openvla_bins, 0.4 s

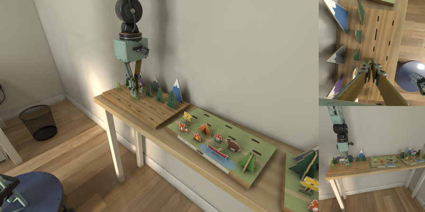R -116 -70 782, -1 84 54, -69 39 -61, 3. Camera 1184, 0 -84 -54

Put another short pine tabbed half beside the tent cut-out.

138 99 101 128 128 128 0
